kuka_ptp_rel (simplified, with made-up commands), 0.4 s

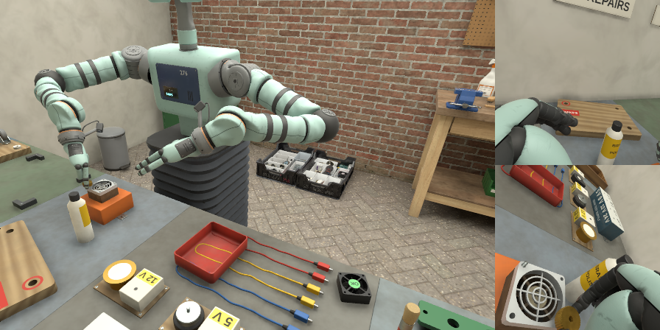R joints 74 45 -72 103 83 -59 35, 479 -18 102, 0 -2 -100, 53 85 -2, 9, tips 13 25 104, 12 56 105, 6 37 54. L joints 11 74 -5 124 103 -45 63, 436 229 218, 0 -82 -58, -100 -1 0, 81, tips 13 10 103, 18 -89 104, 3 -89 105. Torso joints 284. Base. Camera 889 740 544, -78 -44 -45, -50 86 3

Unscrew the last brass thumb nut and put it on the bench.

R: PTP_REL {A1 0.13, A2 -9.13, A3 6.24, A4 -23.00, A5 44.11, A6 -22.35, A7 -65.73}
R: GRIP(0.0)
L: PTP_REL {A1 0.06, A2 0.01, A3 -0.05, A4 0.04, A5 -0.09, A6 0.00, A7 0.11}
